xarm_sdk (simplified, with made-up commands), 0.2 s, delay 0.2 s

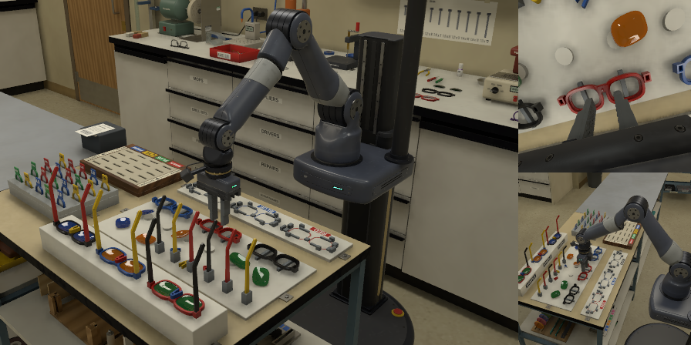R 581 -3 48, 1 1 -100, -2 -100 -1, 29. Base. Camera 1452 892 730, -69 -60 -41, -66 75 1
arm.set_servo_cartesian([580.5, -3.1, 47.6, -179.6, -0.3, -1.2])
arm.set_gripper_position(225)
base.move(0.0, 0.0, 0.0)

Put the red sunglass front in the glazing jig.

arm.set_servo_cartesian([578.6, -2.1, 26.0, -179.6, -0.2, -0.7])
